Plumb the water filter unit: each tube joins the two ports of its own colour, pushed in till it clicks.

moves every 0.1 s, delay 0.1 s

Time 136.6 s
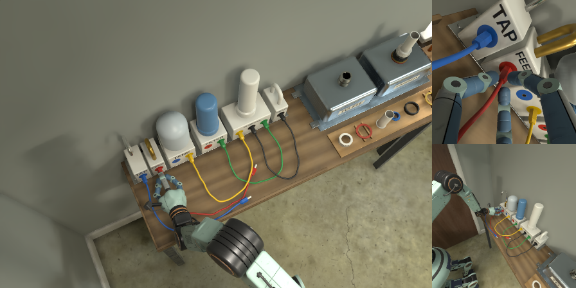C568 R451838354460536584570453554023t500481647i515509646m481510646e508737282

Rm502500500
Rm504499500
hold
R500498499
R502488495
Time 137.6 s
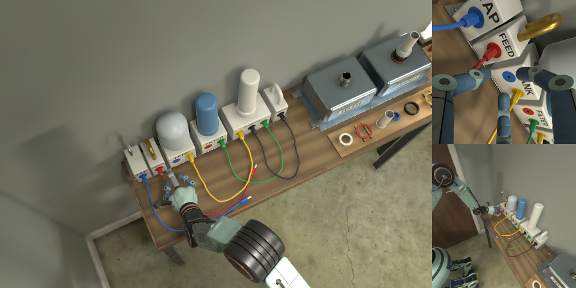C568 R469828352463553576559450564043t500470647i525515646m474514646e522720278

R548492505489494486500t500499500
R549494505489495486500
R548496506488494486500
R546497507488493487500
R544500508488493488500
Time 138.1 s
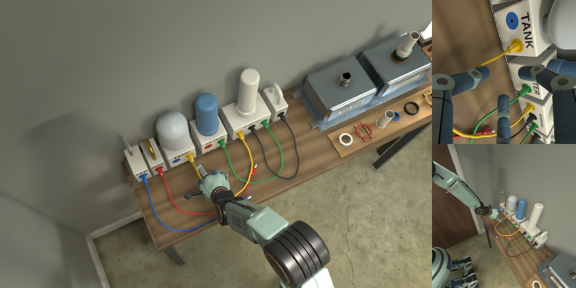C568 R493826354470574560539452578044t500470647i526515646m474515646e540709276

R542503509487493488500
R539506509487492489500
R538509509487491490500
R536512510487491491500
R533513510487490491500
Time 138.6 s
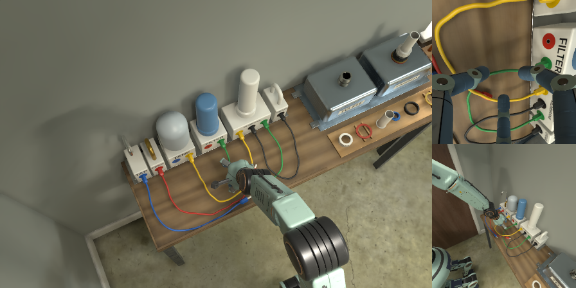C568 R514830358479591536517467593044t500470647i526515646m474515646e547709280

R531514510486489492500
R528515511486490493500
R525517511487489494500
R522517510488489495500
R513511506492494497500
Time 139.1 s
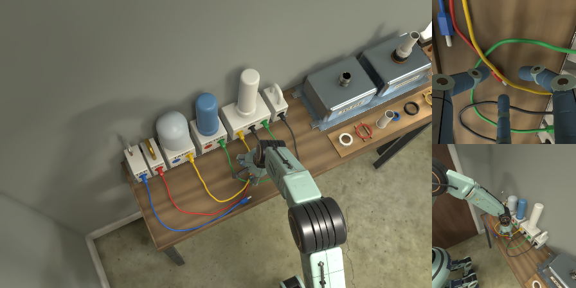C568 R530840364487599507493492599044t500470647i526515646m474515646e550720294

hold
R500500500
hold
R500502500
R500510501
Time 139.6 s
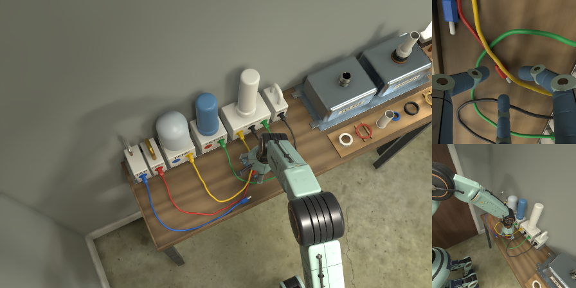C568 R530841364487599506492493599044t500470647i526515646m474515646e551721296

R500518501
R500520501
R500517501
R500513501
R500511500
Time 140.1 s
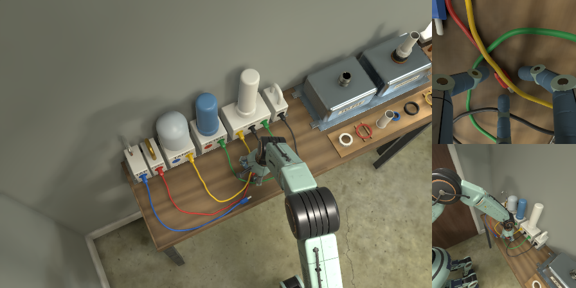C568 R530850364487599506492493599045t500470647i526515646m474515646e550726300

hold
R500503499m500500501
Rt500505500i496498500m503498501
hold
Ri496498500m503498500
Rt500505500i496498500m504497500
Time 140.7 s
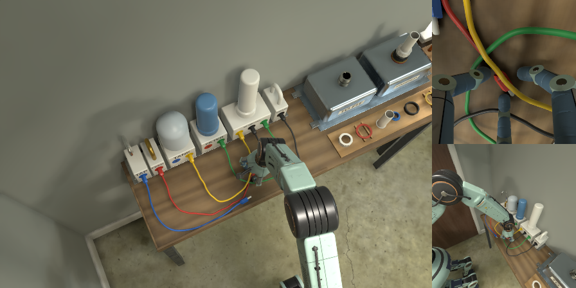C568 R531850365488599506492493599039t500474646i523513646m475515646e550727300

Rt500504500i496498500m504497500
Rt500504500i496498500
Rt500504500i496498500m503497500
Rt500504500i496497500m503497500
Rt500504500i496497500
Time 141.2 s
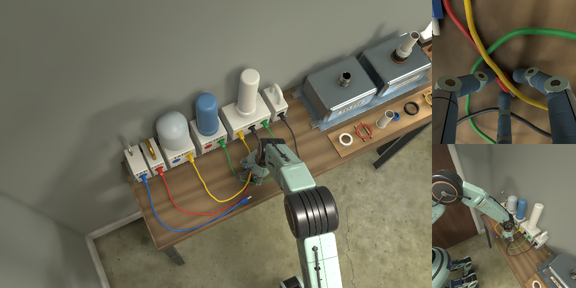C568 R531851364488599506492493599028t500479646i518511646m480512646e550727300

Rt500504500i496497500m503497500
Rt500499500i496498500m498500500
Rt500501500i499500500m500499500
Rt500504498i495497497m504497498
Rt500506498i493496496m507496498
hold
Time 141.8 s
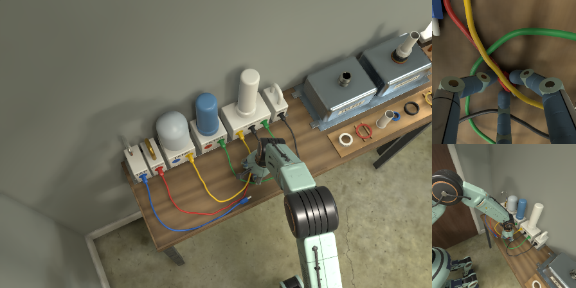C568 R530851364487599506492493599021t500482646i514508646m482511646e550727300

hold
hold
R493500503500499500500
R485498506500498500500
R481498508500497500500
R480499508500497500500
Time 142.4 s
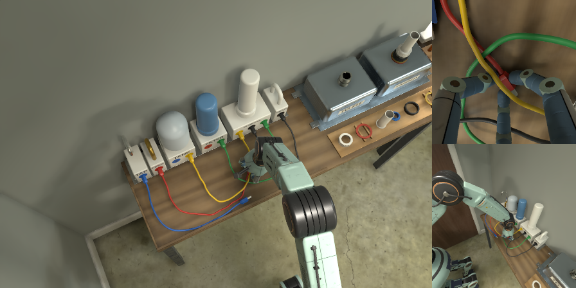C568 R525850366487599505489494599017t500484646i514508646m484508645e547729301

R479499508500497500500i493496497
R479500508500496500500t500504499
R482501508501497501500
R486502506501498501500
R492503504500499500500t500500499i499500498m500502500
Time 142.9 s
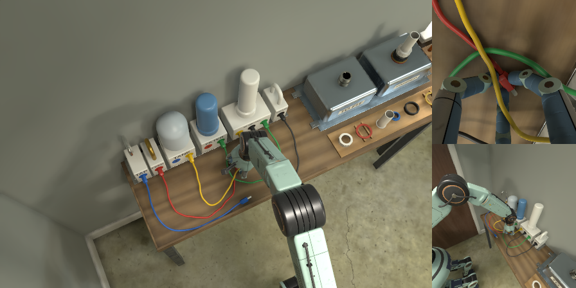C568 R515850370487599505484493598016t500484646i513507646m485506645e543733303

Rt500492500i507505500m494506501
Rt500487501i512508501m490509502
R498502502t500486501i513509501m489510502
Rt500488501i513510502m490508502
R500501501500500500500t500490501i511510501m492507502
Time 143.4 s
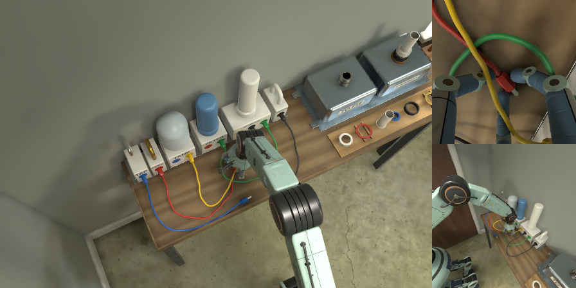C568 R515851370487599505483493598035t500474646i521510646m477513645e542733303

Rt500492501i509510501m493506502
hold
Ri502505500m497502501
Rt500503499i493499498m504498499
Rt500508498i488495497m509495497
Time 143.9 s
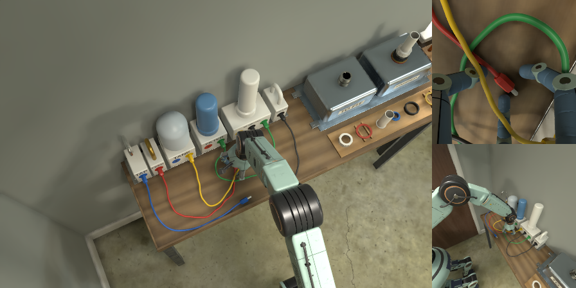C568 R515851370487599505483493598044t500468646i525512645m475515646e542733303

Rt500510498i488495497m511493497
R499501502
Rt500505499i496500499
Rt500503500i500502501m502499500
Rt500501501i502503502m500501501
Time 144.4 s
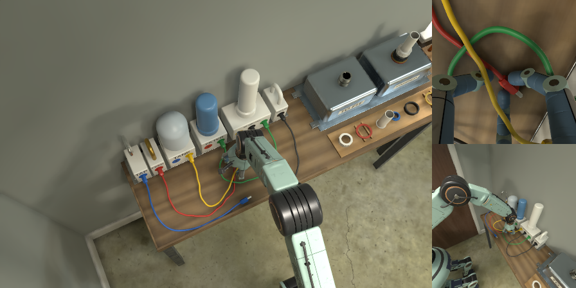C568 R514851370487599505483493598023t500476644i515506643m484509643e542733303

Rt500500501m499501501
R500499501i503504503m498501502
R501492501t500499501i503504502
R504484500i503504502m499501501
R511482499
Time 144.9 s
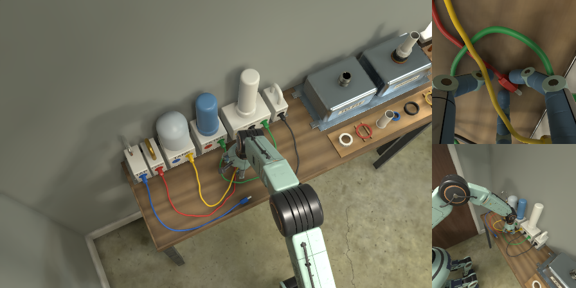C568 R516847370487599505483493598027t500475646i517508645m481510646e543731302

R519484498
R521483497
R517480497
R511473498t500494501i508505501m492504501
R506469499t500493501
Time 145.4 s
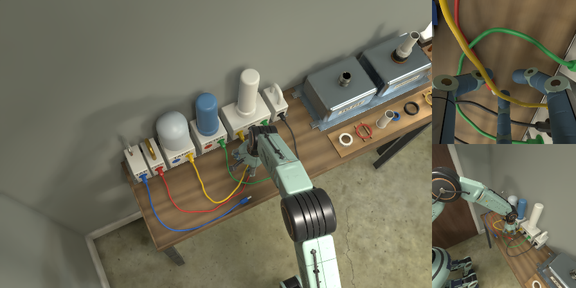C568 R524834369487599505483493598035t500473647i521512646m479512646e548723297

R502479499t500494501i507504501
R501492500
Rm499501500
R500501500t500501499
hold
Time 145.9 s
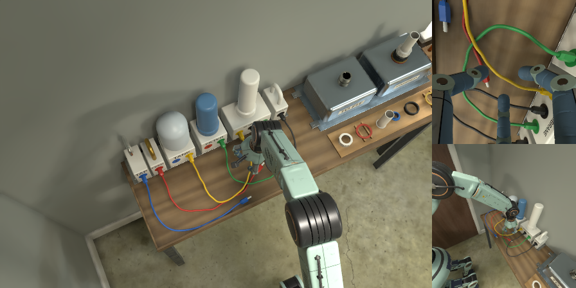C568 R525831369487599505483493598045t500469646i526515647m474515647e549721295

hold
R499499496501507504500t500511500i491494500m509495500
R498498491502514508500i489494500m510494500
R498496490503516508500t500511500i489494500m510494500
R498497490503516508500t500502499i495497498m504498498
R497498490503516508500t500506498i492495496m508495496
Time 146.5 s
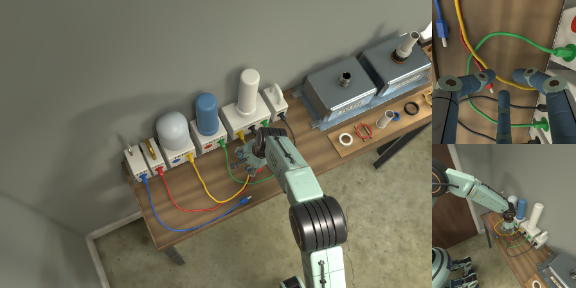C568 R524830365478597512504489599023t500481646i516510647m483510647e551715290

R497498490503517507500t500501500i497498499m503499499
R497498489503517507500t500506499i493496498m507496498
R497498489502517507500t500507497i491495496m509495496
R497498490502517506500t500498501i503502502m497502502
R496499490503517505500t500497502m495503503
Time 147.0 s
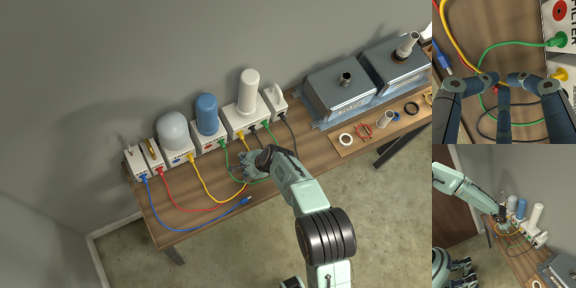C568 R522829360471592526540487591004t500487644i507504643m492505643e552710283

R496499489503517504500
R497500489502517504500
R496500490502518504500
R496500490503518504500
R496500490503517503500
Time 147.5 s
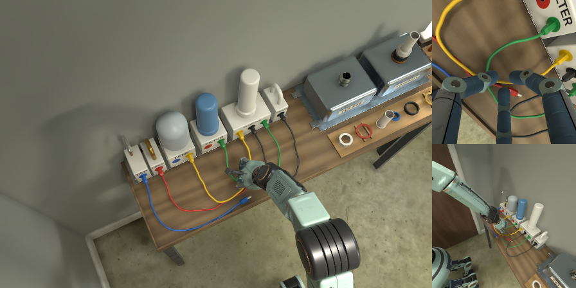C568 R520828354475588540569487571018t500483647i514508647m485509646e551706276

R496502489502518502500
R495502490502518502500
R495502490503518502500
R495502489502518501500
R495503490502518500500
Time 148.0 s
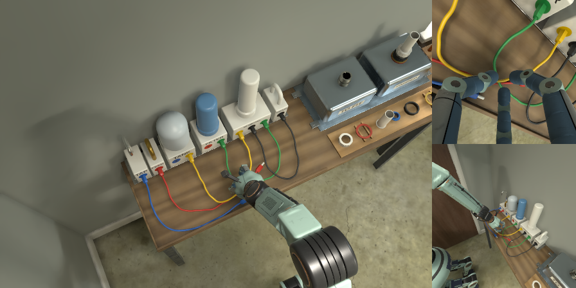C568 R518829349488585551589487543018t500483647i514509647m485509646e547704272

R496504490502518499500
R495504491502518499500
R495504491502518499500
R495505491502518498500
R495505492502518498500
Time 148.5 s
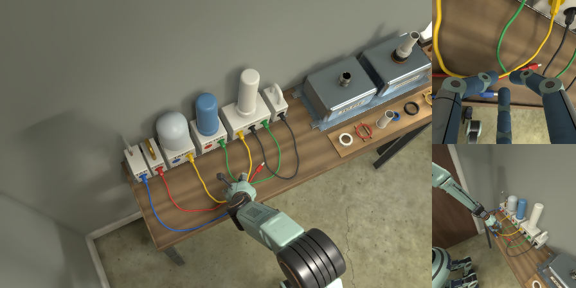C568 R516831344506583555598485513018t500483647i514509647m485509646e540706272

R495506492502518498500
R495506493501518498500
R496506494501518497500
R496506494501519497500
R495506494501518497500
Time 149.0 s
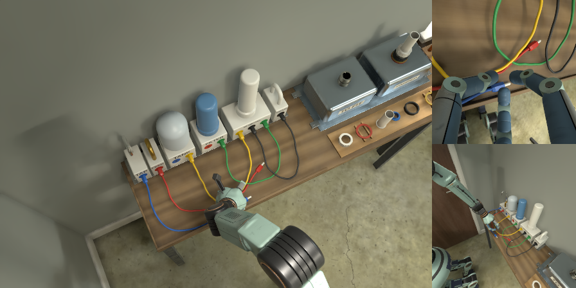C568 R514834339530581550595480474018t500483647i514509647m485509646e531712274

R495506495501518498500
R496507495501518498500
R497507496500518497500
R497507496500518497500
R496507497500518498500
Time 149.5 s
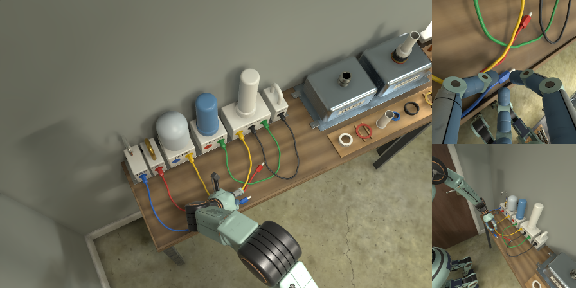C568 R512838336550579537579477443018t500483647i514509647m485509646e522720279

R497507497500518498500
R497507497500518498500
R497507497499518498500
R497507498498518499500
R498507498498517499500
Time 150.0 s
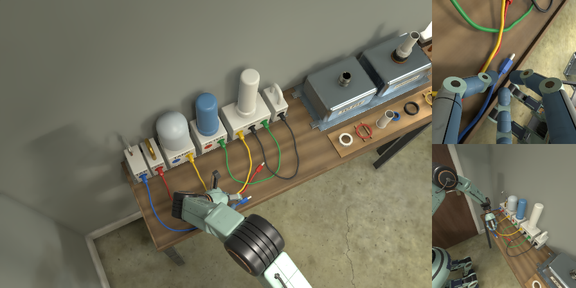C568 R511842334562577516554473420018t500483647i514509647m485509646e517729284

R499505499499511499500
hold
hold
hold
R505501503499504502500t500496500i504502500m496502500
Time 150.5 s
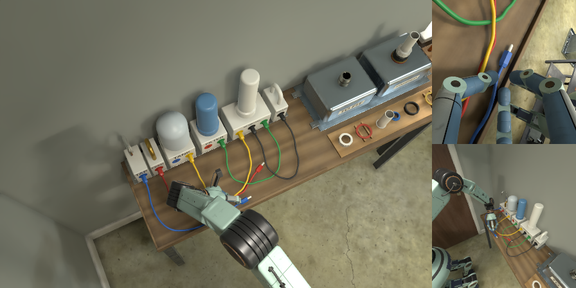C568 R511843333564577509546472416018t500483647i514509647m485509646e516732286

R510502505499509504500
R512503506499511505500
R512503506498511505500
R512503506498511505500
R511504505498511505500
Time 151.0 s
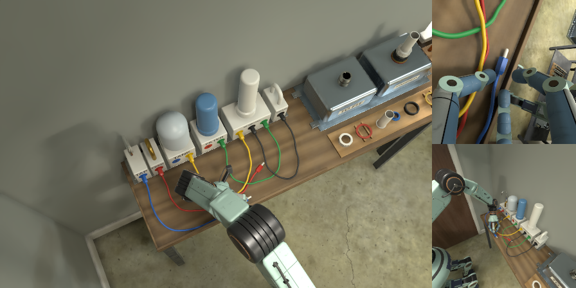C568 R517845336557582495531473409026t500479647i518511647m482511646e521733291

R509506504499508504500
R505508502t500501499i498499499m501499499
R499509501500497498500t500501500i499500500m501500500
R495508502501492496500
R493505501502487495500t500503499i496498498m504498499
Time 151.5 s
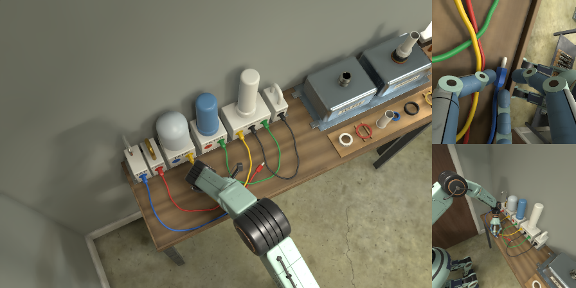C568 R518849337557582494530473409025t500480646i517510647m483510646e521735293

R493503500502485494500t500504500i497498500m503498500
R492502499502484494500t500502499i497498499m501498499
R493502500502485495500t500505498i494496497m505496497
R495501500502490498500t500501500i499499499m500499500
Rt500504499i495497498m504497499
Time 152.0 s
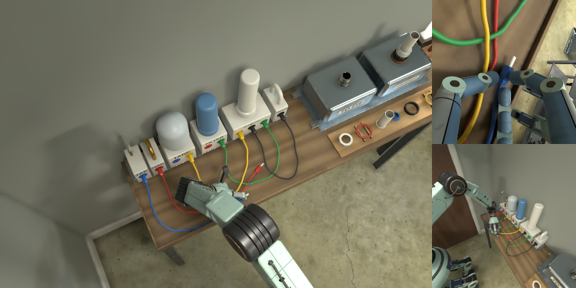C568 R515849338563577512549472417013t500485645i512507645m488508644e516736290

Rt500506498i492495497m507495497
Rt500499500i501501501m498501501
Rt500502500i498499500m502498500
Rt500495503i507504504m494503504
Rm495502503
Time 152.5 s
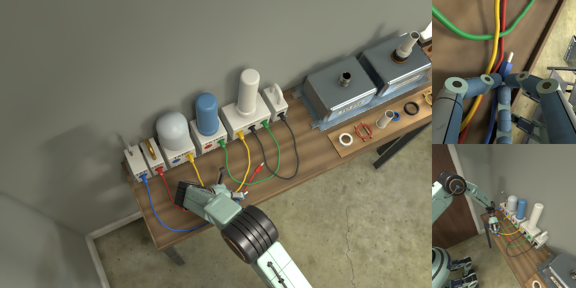C568 R515849338563577513550473418008t500488645i510506644m490506644e516736290

Rt500496502m495503503
Rm495502502
Rt500497501
R500500500499500500500m497501501
R501499499496501502500t500497501m497501501
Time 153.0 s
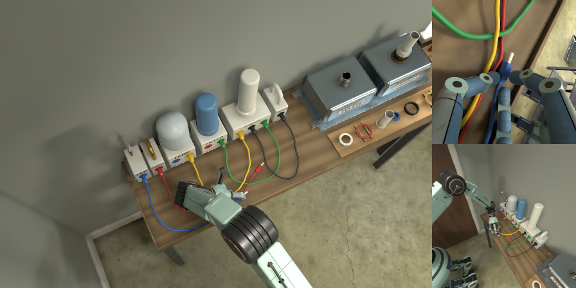C568 R515849338563577512550472418017t500485646i514508647m485509647e516736290

R501498498494502504500t500497501m499500500
Rm501500500
R500500499499500501500t500499500m502499499
Rt500501500
hold
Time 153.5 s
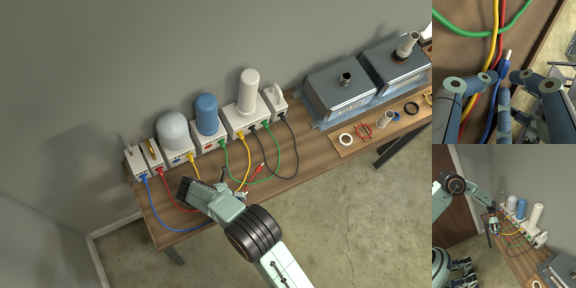C568 R515849337560580507550470419017t500483647i514508647m486508647e518734290

Rt500502499i498499499m502499499
R500500500501500501500t500505498i494496497m506497497
Rt500502500i499499500m501500500
R500500499501500501500t500504499i495497498m505497498
R500500499502500502500t500507497i492495496m508495496
R499500499t500508496i490495495m509494495
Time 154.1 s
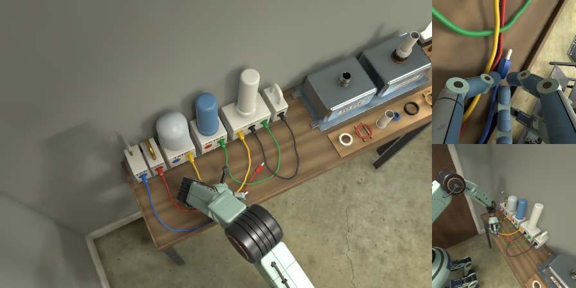C568 R515849337558581509551473418002t500490644i507504644m493504643e519733289

R499500499501500501500t500497501i504502502m497502502
R499500500502500501500
R500500500502500501500
R500501499501500501500t500498501
R500502499501500501500
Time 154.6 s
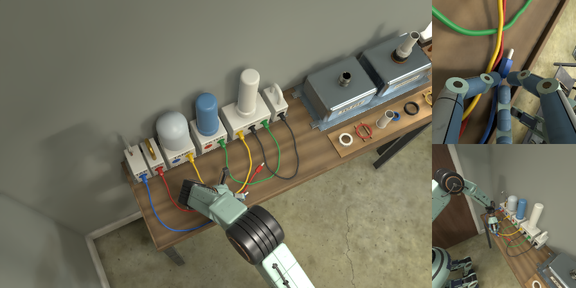C568 R515849337556582512551476418012t500486646i512507646m488507646e519732289

R500502500
R500502500501500500500
Ri499500500
Rt500504500i496498500m503498500
R500502500
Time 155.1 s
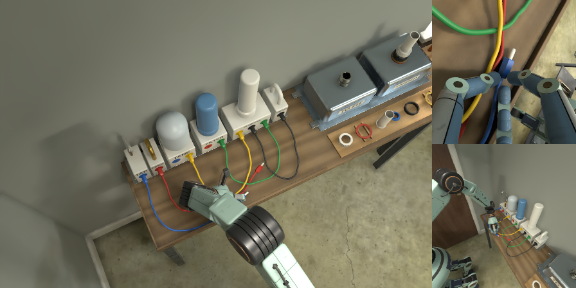C568 R515850337556582513551478417011t500487646i512506646m489507646e519732288

Ri496498500m503498500
Rt500504501i500500499m504498501
Rt500499500i501500499m504497500
Rm505497500
Rm506496499
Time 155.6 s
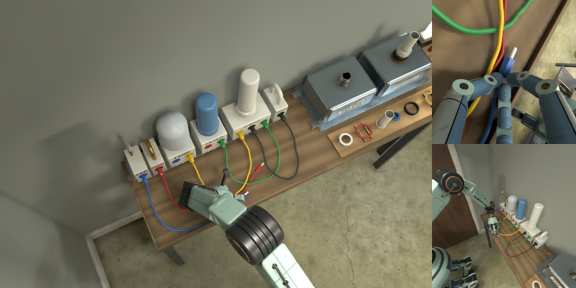C568 R514850336556582513551478417006t500489647i510507646m492505648e519732289

Rm506496499
Rm506496499
Rt500503499i497498499m505497497
Rt500507497i492495496m509494493
Rt500511495i487492493m513492490
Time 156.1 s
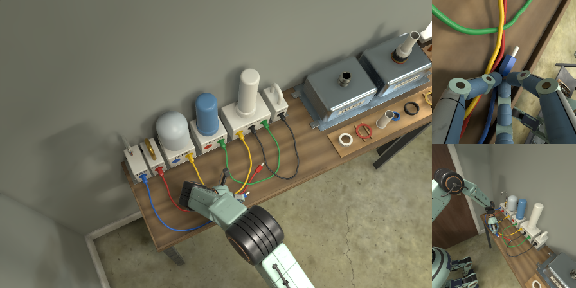C568 R515850337556582513551477417001t500489646i509505646m498502646e519732289

Rt500511494i487493492m513492490
Rt500509495i490495494m511493492
Rt500507497i493496496m509494494
Rt500505498m509495494
hold
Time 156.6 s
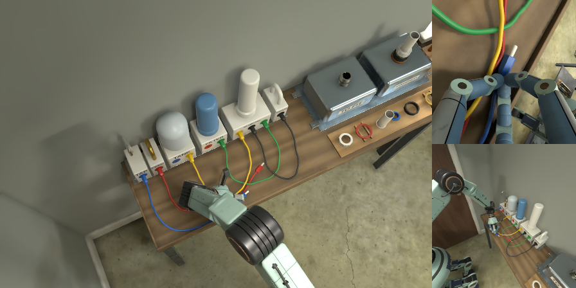C568 R515850337556582513551477417000t500491646i509504645m497502646e519732289

Rt500506497i492496496
R500495501
R500486501
R499477502m510494493
R499471503t500507496i490495494m512493492
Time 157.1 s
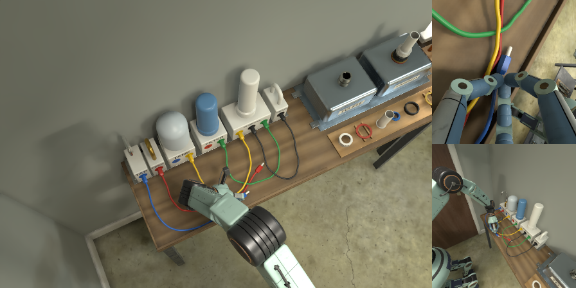C568 R514843337556582513552478417000t500491645i508504645m497502646e520729287

R499477503t500503501i498499501m503498500
Rm499500500
hold
R500500500t500505500i495498500
Rt500503499i496499499m502498498
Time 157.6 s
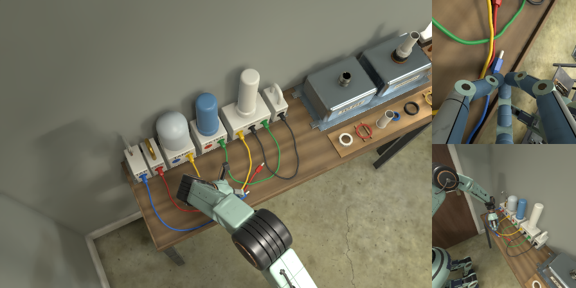C568 R514838338556582512551477417000t500492648i509504647m495504648e522726285

R500501499499496499500t500501499i498499499m501498499
R499502499497488498500t500496499i502502499m497501499
R499502499496483497500t500492499i506504499m492503499
R500502498496482497500t500492499i507504499m491504499
R500503498496482498500
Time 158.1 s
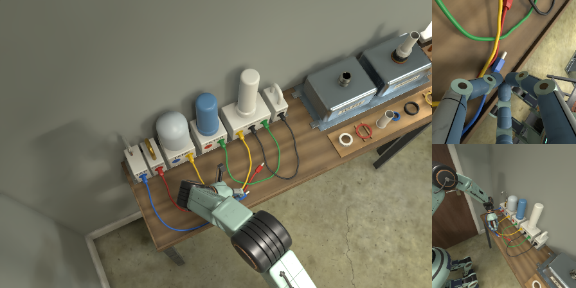C568 R514839338555581521567471432011t500486647i512507646m489506646e521725284

R499503499496482497500t500497500i503502500
R499502499496482497500
R499502499495482497500
R500502498495482497500
R500503498496483498500
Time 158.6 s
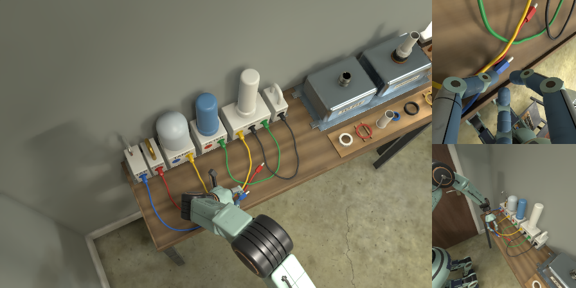C568 R513841337550580533585462464018t500483647i515509646m485509647e522722281

R500502499496483498500
R500502499496482497500
R500502498496482497500
R500503498496482497500
R500502499496482497500
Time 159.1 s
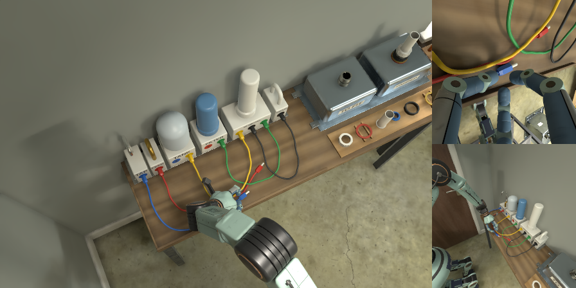C568 R513842337541580543589455498018t500483647i515509646m485509647e523719279

R500502499495483498500
R500502499495483498500
R500502499496482497500
R500502499497487498500
hold
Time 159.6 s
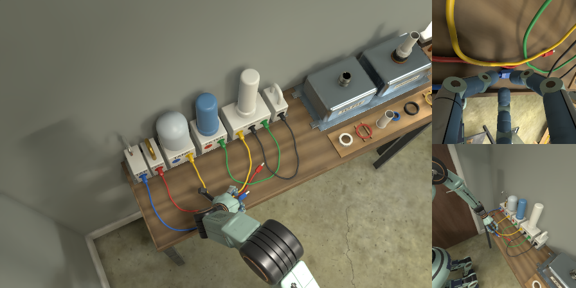C568 R513843336532582547584452526018t500483647i515509646m485509647e526717278

R500500501500499500500
hold
hold
R500505499499500500500
R500513499499500499500
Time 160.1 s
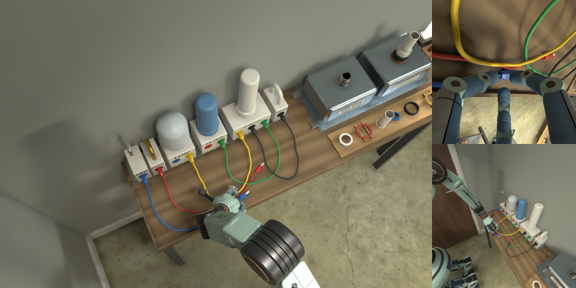C568 R513845336532582547584452527018t500483647i515509646m485509647e526717278

R500516500499501499500
R500513500500502500500
R500508501501507501500
R500503503502512501500
R501501505503516502500
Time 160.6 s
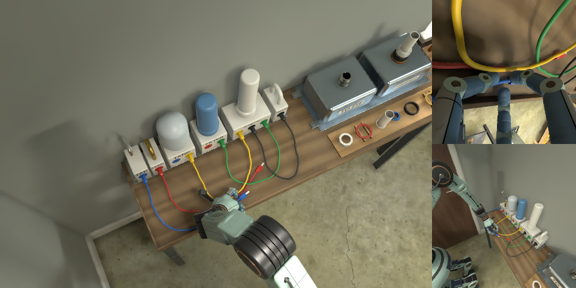C568 R513849337538582544587452515017t500485646i515509646m485509647e522722281

R501501506504517502500t500498501
R501501506505517501500t500497501
R500501506506516501500
R500502505507516502500
R500502505508516501500t500496501
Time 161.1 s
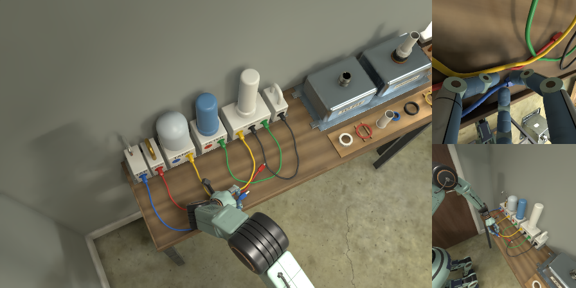C568 R514850340548579539588456481017t500485646i515509646m485509647e519727284

R500502505509515501500t500495502
R500502504510514500500
R500502504510513500500t500494503
R499502505511513500500
R500502504508510499500t500494503
